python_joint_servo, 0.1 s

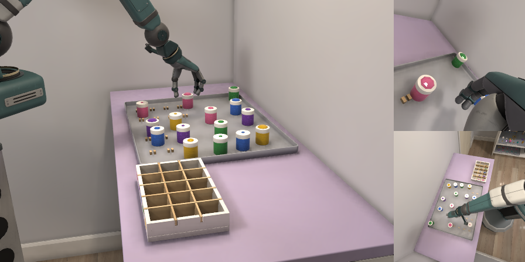R joints 26 41 107 -3 4, 592 -240 89, 0 4 -100, 87 -49 -2, 61, tips 15 9 124, 21 85 126, 4 85 125. Torso joints 659. Base. Camera -596 -1022 504, 79 49 -37, 52 -85 -2
arm.servo_j([0.453, 0.708, 1.860, -0.051, 0.067])
arm.gripper.move(0.061)
arm.move_thumb(0.015, 0.009, 0.124)
arm.move_index(0.021, 0.085, 0.126)
arm.move_middle(0.004, 0.085, 0.125)
torso.move(0.659)
base.move(0.000, 0.000, 0.000)

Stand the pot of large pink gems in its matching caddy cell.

arm.servo_j([0.375, 0.767, 1.747, -0.016, 0.032])
